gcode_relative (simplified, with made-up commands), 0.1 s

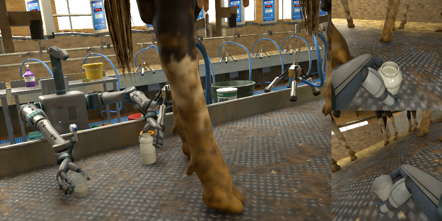R 886 -159 187, 73 45 -50, 53 -85 1, 67, tips 15 7 122, 21 89 123, 4 90 123, -12 91 120, -28 91 104. L 783 207 232, 17 -61 -77, -96 -27 0, 86, tips 15 3 122, 21 -97 121, 4 -98 123, -12 -98 120, -28 -97 101. Camera 1968 -396 664, -84 51 -21, 53 84 -9

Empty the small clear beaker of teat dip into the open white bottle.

T1 G91 G1 X0.0 Y0.1 Z0.0 A0.0 B0.0 C0.0 S68.2
T1 M100 (thumb) 0.0 2.2 0.0
T1 M100 (index) 0.0 -2.7 0.2
T1 M100 (middle) 0.0 -2.3 0.0
T1 M100 (ring) 0.0 -2.4 0.0
T1 M100 (little) 0.0 -2.0 0.4
T2 G91 G1 X0.0 Y0.1 Z0.0 A0.0 B0.0 C0.0 S84.1
T2 M100 (thumb) 0.1 -2.4 0.0
T2 M100 (middle) 0.0 2.4 0.0
T2 M100 (ring) 0.0 2.5 0.0
